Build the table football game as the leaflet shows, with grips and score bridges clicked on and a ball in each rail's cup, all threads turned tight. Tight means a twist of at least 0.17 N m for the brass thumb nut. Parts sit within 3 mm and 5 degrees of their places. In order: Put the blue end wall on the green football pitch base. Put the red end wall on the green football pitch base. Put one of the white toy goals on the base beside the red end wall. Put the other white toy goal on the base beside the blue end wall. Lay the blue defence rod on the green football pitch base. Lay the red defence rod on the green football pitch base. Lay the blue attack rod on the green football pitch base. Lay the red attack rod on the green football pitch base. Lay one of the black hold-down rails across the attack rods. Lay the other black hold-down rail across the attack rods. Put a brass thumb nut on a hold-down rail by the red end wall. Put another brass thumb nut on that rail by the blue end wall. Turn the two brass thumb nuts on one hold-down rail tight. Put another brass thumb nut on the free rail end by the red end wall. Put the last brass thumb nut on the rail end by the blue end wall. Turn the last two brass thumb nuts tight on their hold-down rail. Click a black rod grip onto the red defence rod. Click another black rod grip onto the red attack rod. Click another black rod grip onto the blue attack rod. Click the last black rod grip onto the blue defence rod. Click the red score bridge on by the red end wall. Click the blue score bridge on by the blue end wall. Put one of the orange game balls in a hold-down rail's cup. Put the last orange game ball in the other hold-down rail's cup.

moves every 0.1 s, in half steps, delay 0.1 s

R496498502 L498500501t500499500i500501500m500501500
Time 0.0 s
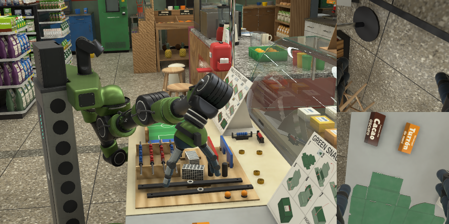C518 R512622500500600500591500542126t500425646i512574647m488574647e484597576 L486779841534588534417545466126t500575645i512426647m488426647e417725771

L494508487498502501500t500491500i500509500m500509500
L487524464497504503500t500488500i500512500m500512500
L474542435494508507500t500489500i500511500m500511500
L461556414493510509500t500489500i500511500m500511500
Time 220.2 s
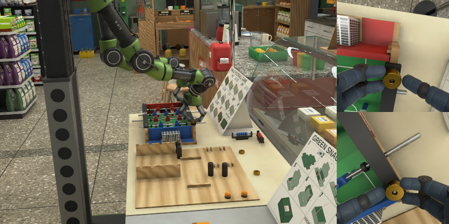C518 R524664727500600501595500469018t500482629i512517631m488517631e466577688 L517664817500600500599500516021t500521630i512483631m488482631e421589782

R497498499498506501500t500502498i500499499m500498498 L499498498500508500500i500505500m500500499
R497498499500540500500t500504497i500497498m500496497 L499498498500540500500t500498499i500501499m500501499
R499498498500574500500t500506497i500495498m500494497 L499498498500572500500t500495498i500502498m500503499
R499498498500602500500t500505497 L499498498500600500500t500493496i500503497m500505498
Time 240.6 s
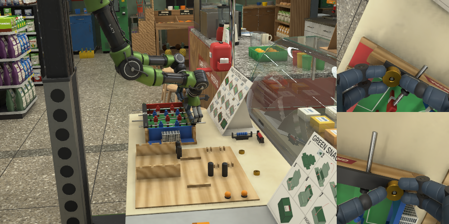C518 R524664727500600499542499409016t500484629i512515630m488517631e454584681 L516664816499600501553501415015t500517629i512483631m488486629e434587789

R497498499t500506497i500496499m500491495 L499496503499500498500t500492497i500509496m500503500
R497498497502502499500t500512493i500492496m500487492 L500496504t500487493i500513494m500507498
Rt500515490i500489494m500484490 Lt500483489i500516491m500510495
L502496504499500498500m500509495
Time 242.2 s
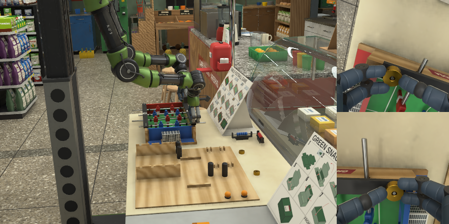C518 R524664727501600500521499402015t500484629i512515630m488517631e450585679 L516664816500600501534500406013t500516628i512483631m488489629e437586791

Rt500515491i500490495m500483489 L503496503500536500500
L502496506499548498500
L504494505497548499500
L503494503499534498500
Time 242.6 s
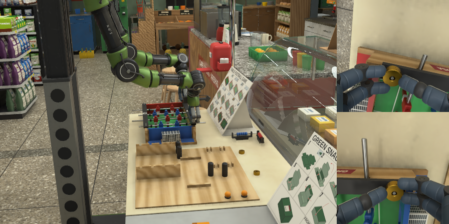C518 R524664727501600500521499402015t500484629i512515630m488517631e450585679 L516664816500600501518501402012t500516628i512483631m488490629e439585793

L503494503500518500500i500518489m500504498
hold
hold
L505494502499504498500
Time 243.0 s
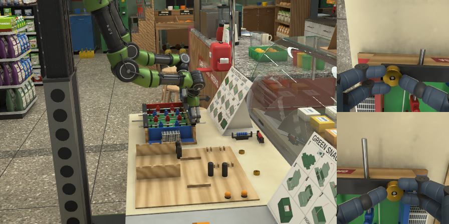C518 R524664727501600500521499402015t500484629i512515630m488517631e450585679 L515664816500600501503501400012t500516628i512483631m488491629e442584794

L503494503499512498500
L503494503499520498500
L503494503500526500500
L503494503500526500500
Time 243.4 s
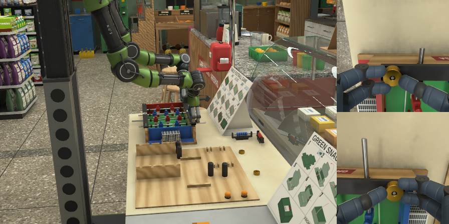C518 R524664727501600500521499402015t500484629i512515630m488517631e450585679 L515664816500600500498500400012t500516628i512483631m488491629e443584794

L505494502500518500500t500485491m500502499
L505494502499510498500
hold
hold
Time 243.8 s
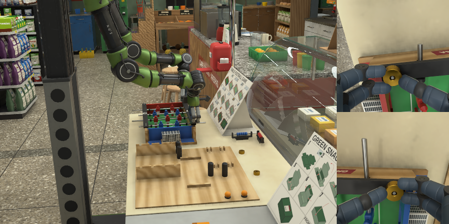C518 R524664727501600500521499402015t500484629i512515630m488517631e450585679 L515664816500600501487500401011t500516628i512483631m488491629e444583795

Rt500514492m500483488
hold
R497498499500500500500 L497498499500500500500
hold
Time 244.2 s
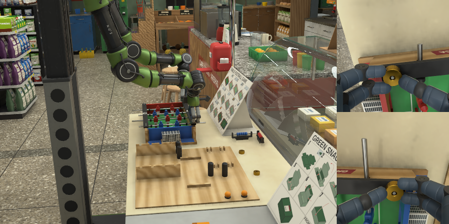C518 R524664727501600500521499402015t500484629i512515630m488517631e450585679 L515664816500600500487500401011t500516628i512483631m488491629e444583795

Li500519488
hold
R497498499500500500500 L497498499500500500500
hold
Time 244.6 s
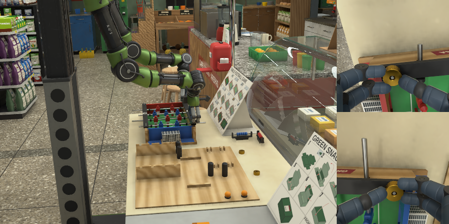C518 R524664727501600499522499402015t500484629i512515630m488517631e450585679 L515664816500600501487501401011t500516628i512483631m488491629e444583794

hold
hold
Rt500510495i500493497m500487492 Lt500489495i500514492m500501500
Rt500503499i500498499m500496498 Lt500497499i500505498
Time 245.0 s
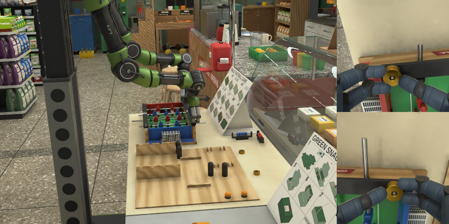C518 R524664727501600499522498402015t500484629i512515630m488517631e450585679 L515664816500600501488501401011t500516628i512483631m488491629e444584794

Rt500499500i500501500m500501500 Lt500501500i500499500m500499500
Rt500498500i500502500m500502500 Lt500502500i500498500m500498500
Rt500497500i500504500m500504500 Lt500503500i500497500m500496500
Rt500496500i500505500m500505500 Lt500504500i500496500m500494500
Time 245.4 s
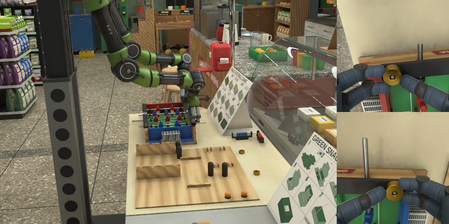C518 R524664727501600499522499402018t500482629i512516630m488518631e450585679 L515664816500600501488501401015t500518629i512481631m488490629e444584794

Rt500494500i500508500 Lt500508500i500494500m500486501
Ri500505500 Lt500505500i500497499m500489501
Rm500501499 Lm500493501
hold
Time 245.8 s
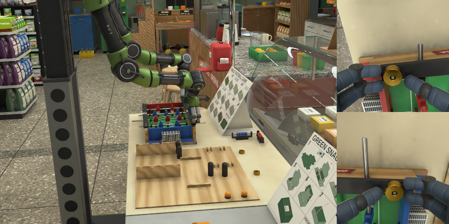C518 R524664727501600499522499402029t500477629i512523630m488523631e450585679 L515665817500600501488501401029t500524629i512476631m488479630e444583794

hold
hold
R499478494501504502500 L501476502499500498500
R503456486501508502500 L501454508499496498500
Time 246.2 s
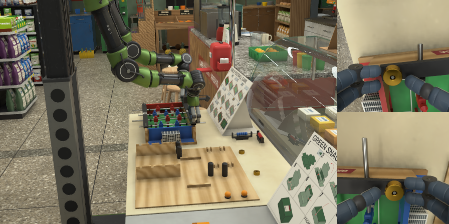C518 R524664727501600499522499402031t500476629i512523630m488523630e450585679 L515664817500600501488501401031t500525629i512476630m488477630e444583794

R516434462501516502500 L489428524498480496500
R532426432500524500500t500499500i500501500m500501500 L472412541499460494500t500502500i500498500m500497500
R549422402500534500500 L454398561501442493500
R559426383498538501500 L445390574501432491500
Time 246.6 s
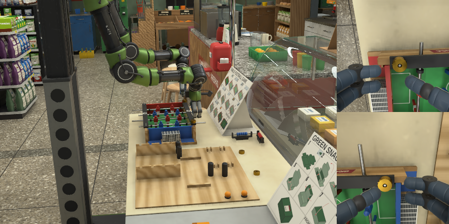C518 R527655722500600500513500401031t500475629i512523630m488523630e448586677 L514654821502600500498500400031t500525629i512476630m488476630e439585794

R566432371496542502500 L439388585502426490500
R571438367496542502500 L436390589504422489500
R573442366496544502500 L435394591505420491500
R572446364496542502500 L433396592506420493500
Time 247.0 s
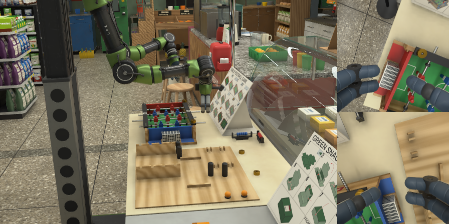C518 R539642700499600499488499401032t500475629i512524630m488524630e452585672 L504634835508600504541500409035t500527629i512474630m488474630e429588791

R572448364496542500500 L432396595508420492500
R571450362496542500500 L432396595510420493500
R571452362496544502500 L433398597510420493500
R571452362496544502500 L433398597511420495500
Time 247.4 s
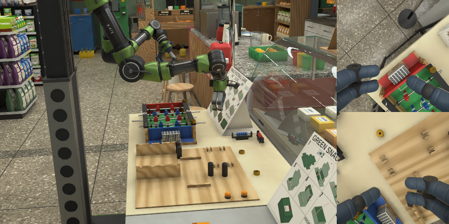C518 R553633676498600498463497407032t500475629i512524630m488524630e461582667 L492616852509599512580500439035t500527629i512474630m488474630e424588790

R571452362496542502500 L433400597512420497500
R571452362496540502500 L433400597513420499500
R568452366498538501500 L433400597511422500500
R565454374498536501500 L434398598511422500500
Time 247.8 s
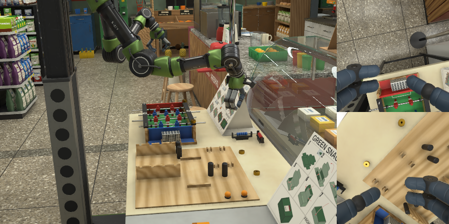C518 R566625651495600497440495421032t500475629i512524630m488524630e474574658 L480598869503598521599500485035t500527629i512474630m488474630e425587795

R556458388497530499500 L434398598512424502500
R546462406497524499500 L434400598512424503500
R535470430497516499500 L436404595511428506500
R524476450497510499500 L440408589509434507500
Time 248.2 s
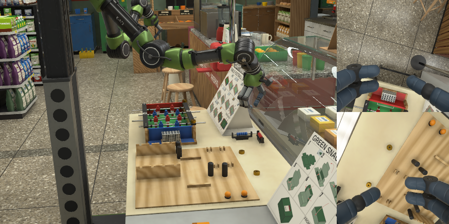C518 R577617631494600498425494434032t500475629i512524630m488524630e485564648 L468580887492596526595500532035t500527629i512474630m488474630e429584808

R512484473 L449418579509444505500
R505492487 L456430565507456506500
R498498496500502500500 L467446549504468505500
L476460534503478503500
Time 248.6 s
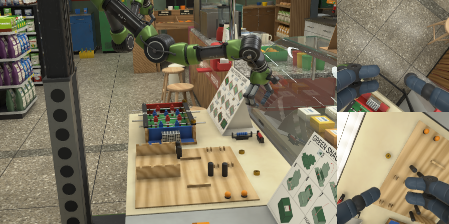C518 R581614624494600497422493437032t500475629i512524630m488524630e489559645 L458565901479595525577500564035t500527629i512474630m488474630e434576823

L484476518
R497498499
hold
hold
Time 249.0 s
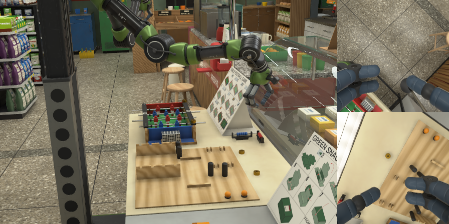C518 R581614624494600497422493438032t500475629i512524630m488524630e489559645 L455560906476594524571500571035t500527629i512474630m488474630e435573828

hold
hold
hold
hold
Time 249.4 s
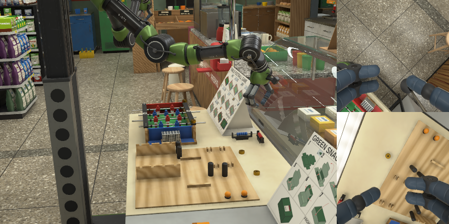C518 R581614624494600497422493438032t500475629i512524630m488524630e489559645 L455560906476594524571500571035t500527629i512474630m488474630e435573828

hold
hold
R498500501
R498506501 L497504499
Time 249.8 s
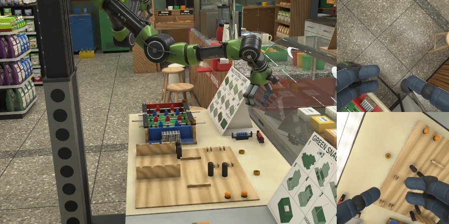C518 R581614624494600497422493438032t500475629i512524630m488524630e489559645 L455560906476594524571500571035t500527629i512474630m488474630e435573828

R497514499e502512499 L497512499e503512501
R497524499e502526499 L497524499e503526501
R496534500e502538499 L497536499e503538503
R497544499e502544499 L499544498e503544501
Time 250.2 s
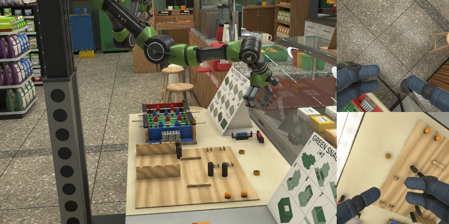C518 R581617624494600497422493438032t500475629i512524630m488524630e489561645 L455562906476594524571500571035t500527629i512474630m488474630e435575828

R497554499e502548499 L499554498e501550497
R497562499e502548499 L497562499e499556494
R497558499e502548499 L497558499e500554496
R497552499e502548499 L497552499e501552497
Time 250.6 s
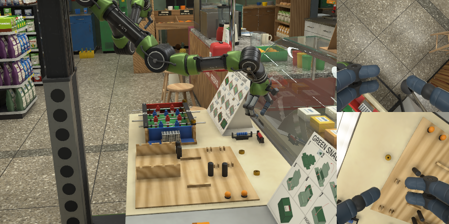C518 R581626624494600497422493438032t500475629i512524630m488524630e489570645 L455572906476594524571500571035t500527629i512474630m488474630e435584827

R497548499e502548499 L497548499e503550501
R497548499e502548499 L497548499e503550501
R497550499e502548499 L497550499e502550499
R497548499e502548499 L497548499e503550501
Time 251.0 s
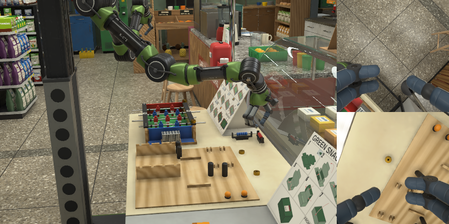C518 R581636624494600497422493438032t500475629i512524630m488524630e489579645 L455581906476594524571500571035t500527629i512474630m488474630e435594827

R497550499e502548499 L497550499e502550499
R497552499e502548499 L497550499e502550499
R497550499e502548499 L497550499e502550499
R498550501e502548499 L497550499e502550499
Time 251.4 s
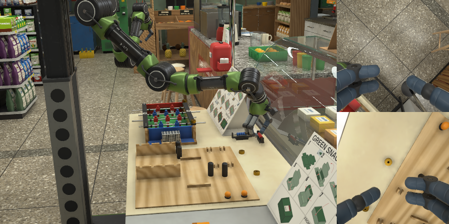C518 R581645624494600497422493438032t500475629i512524630m488524630e489588645 L455591906476594524571500571035t500527629i512474630m488474630e435603827

R498546501e502548499 L497548499e503550501
R498548501e502548499 L497548499e503550501
R497550499e502548499 L497548499e503550501
R497550499e502548499 L497550499e502550499
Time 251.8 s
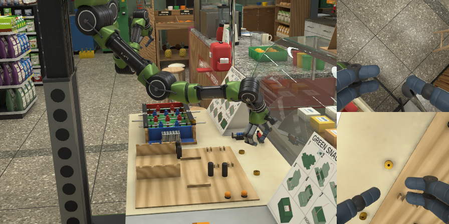C518 R581654625494600497422493438032t500475629i512524630m488524630e489597645 L455600906476594524571500571035t500527629i512474630m488474630e435612827

R497548499e502548499 L497548499e502550499
R499546498e502548499 L497548499e503550501
R499550498e502548499 L499550498e503550501
R497552499e502548499 L499550498e502552499
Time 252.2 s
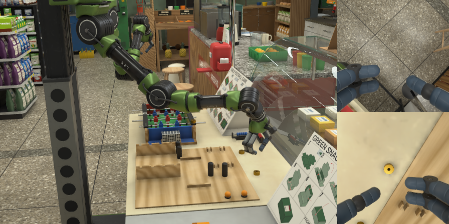C518 R581663625494600497422493438032t500475629i512524630m488524630e489606645 L455609906476594524571500571035t500527629i512474630m488474630e435621827

R497550499e502548499 L499550498e502550499
R497548499e502548499 L497548499e502550499
R497544499e502548499 L497544499e503548503
R497538499e502548499 L497538499e505544507
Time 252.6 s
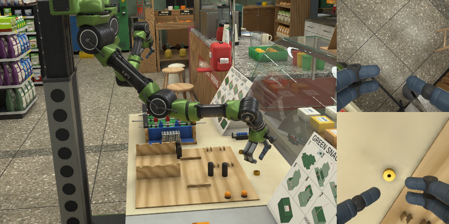C518 R581673624494600497422493438032t500475629i512524630m488524630e489615645 L455618906476594524571500571035t500527629i512474630m488474630e435630827

R497528499e502538499 L497526499e505534507
Re502522499 L497516499e504520505
hold
hold
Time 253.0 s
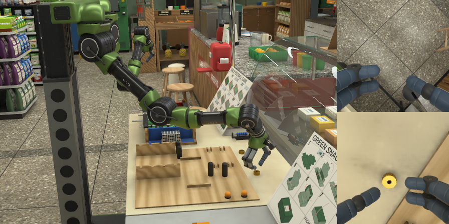C518 R581678624494600497422493438032t500475629i512524630m488524630e489623645 L455624906476594524571500571035t500527629i512474630m488474630e435637828

hold
R498502501
hold
hold
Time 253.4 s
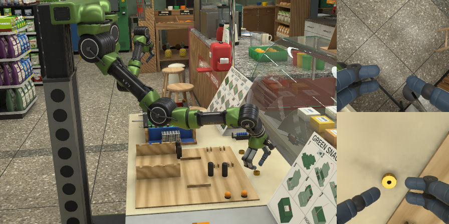C518 R581678624494600497422493438032t500475629i512524630m488524630e489623645 L455624906476594524571500571035t500527629i512474630m488474630e435637828

hold
hold
hold
R503516503499498498500
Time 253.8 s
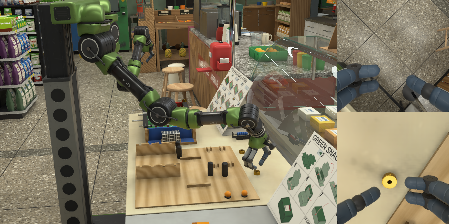C518 R581678625494600497422493438032t500475629i512524630m488524630e489623645 L455624906476594524571500571035t500527629i512474630m488474630e435637828

R509532507498496496500t500504500i500496500m500496500
R508542508t500505500m500495500
R503538503i500495500m500495500
R498526501t500505500i500495500m500495500
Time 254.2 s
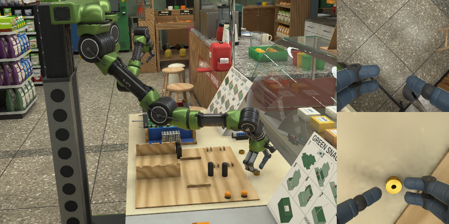C518 R582683626495600496423494437027t500478629i512522630m488521630e490623646 L455624906476594524571500571035t500527629i512474630m488474630e435637828

Rt500505500i500496500m500495500
Rt500504500i500496500m500501500
Rt500499500i500500501m500499500
Rt500502499i500499499m500498499
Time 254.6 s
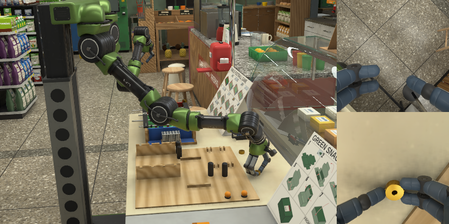C518 R582686626496600496423494437018t500482629i512517630m488518631e490622646 L455624906476594524571500571035t500527629i512474630m488474630e435637828

Rt500504497i500496498m500495498
Rt500506497i500495497m500495498
hold
hold
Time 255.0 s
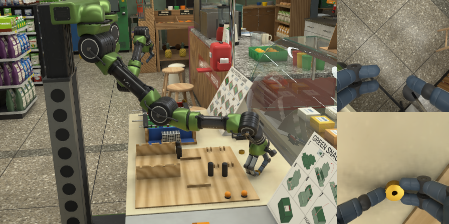C518 R582686626496600496423494437017t500483628i512517630m488517630e490623646 L455624906476594524571500571035t500527629i512474630m488474630e435637828

hold
hold
hold
hold
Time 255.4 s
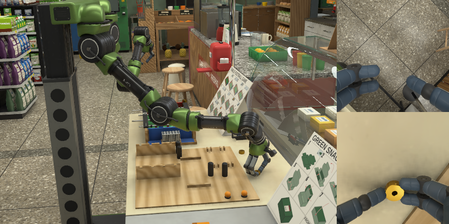C518 R582686626495600496423494437017t500483628i512517630m488517630e490623646 L455624906476594524571500571035t500527629i512474630m488474630e435637828

hold
R496482502500498500500
R493462509
R480448535500492500500
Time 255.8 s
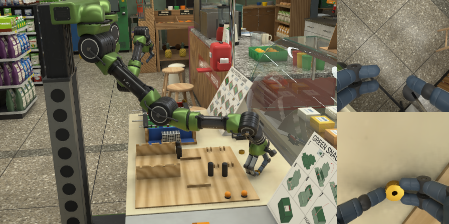C518 R582686626495600496423494436016t500483628i512517630m488517630e490623646 L455624906476594524571500571035t500527629i512474630m488474630e435637828

R463448566500488500500 L497498499
R451458593500484500500
R446468606500484500500
R448478601500486500500
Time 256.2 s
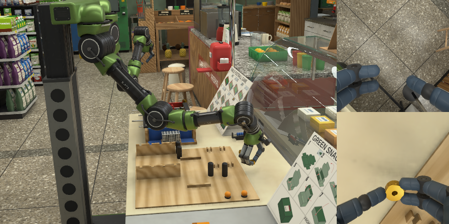C518 R577677636496600496427494432016t500483628i512517630m488517630e484630651 L455624906476594524571500571035t500527629i512474630m488474630e435637828

R455482587501490502500
R465486565501492502500
R473488549
R483492527
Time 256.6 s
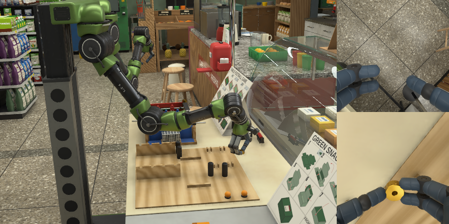C518 R569674652496600495432494427016t500483628i512517630m488517630e476637658 L455624906476594524571500571035t500527629i512474630m488474630e435637828

hold
hold
hold
hold
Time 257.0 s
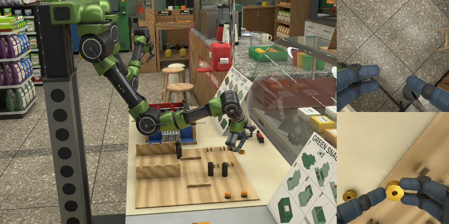C518 R567673655496600495433494426016t500483628i512517630m488517630e475638660 L455624906476594524571500571035t500527629i512474630m488474630e435637828

hold
B499499500
B490496500
B476490500
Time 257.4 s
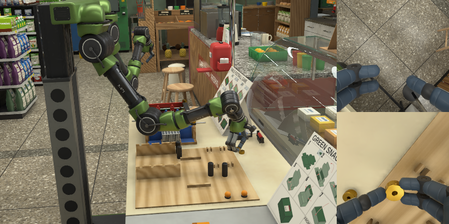C518 R567673655496600495433494426016t500483628i512517630m488517630e475638660 L455624906476594524571500571035t500527629i512474630m488474630e435637828

B463484500
B457481501
B458481501
B467485500
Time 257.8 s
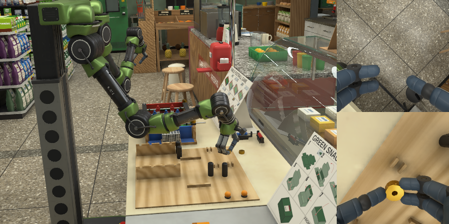C518 R553672648496600495433494426016t500483628i512517630m488517630e461638653 L441624899476594524571500571035t500527629i512474630m488474630e421637821

B482492500
hold
hold
hold
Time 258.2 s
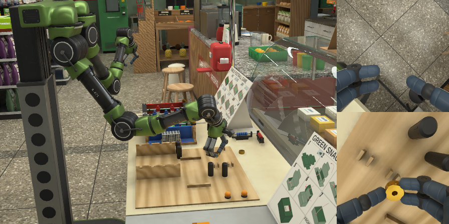C518 R544672643496600496433494426016t500483628i512517630m488517630e453638648 L431623893476594524571499571035t500527629i512474630m488474630e412637816

hold
hold
hold
hold
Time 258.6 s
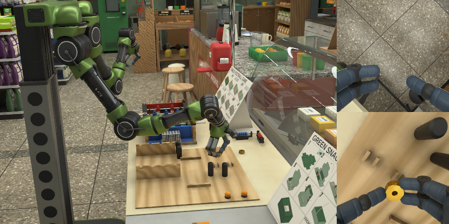C518 R545673644496600495433494426016t500483628i512517630m488517630e453638648 L433624894476594524571500571035t500527629i512474630m488474630e413637816

hold
hold
hold
Rt500504499i500495498m500495498
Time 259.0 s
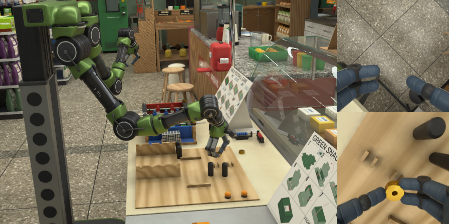C518 R545673644496600495433494426016t500483628i512517630m488517630e453638648 L433624894476594524571500571035t500527629i512474630m488474630e413637816

hold
hold
hold
R498498501
